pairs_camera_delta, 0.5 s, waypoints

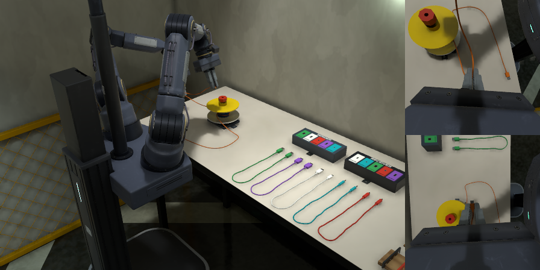R 48 -211 1827, 30 93 22, -73 37 -57, 10. L -89 -195 2024, 31 95 -2, -88 28 -39, 3. Base. Camera 1777, -5 -86 -51

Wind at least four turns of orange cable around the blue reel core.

R: position x=+43 y=-21 z=+38 rotation rx=+1.2 ry=+15.7 rz=+9.3 grip=-10 | L: position x=+98 y=-43 z=+69 rotation rx=+0.3 ry=-0.2 rz=-0.1 grip=-2 | base forward=+0 left=+0 turn_left=+0.0
